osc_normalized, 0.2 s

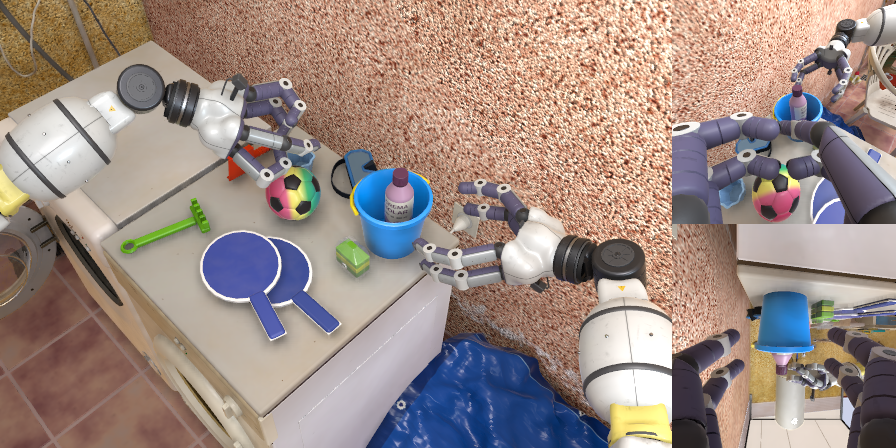R 985 -381 131, 33 89 -31, -94 34 -4, 147, tips 29 -86 235, 29 86 235, -29 87 235, -29 -87 235. L 1021 -81 260, 28 -84 -46, -96 -24 -15, 0, tips 0 0 234, 29 -18 173, -29 -18 173, -29 18 174. Camera 131 -437 1146, 61 21 -77, 28 -96 -4

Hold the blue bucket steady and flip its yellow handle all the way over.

done
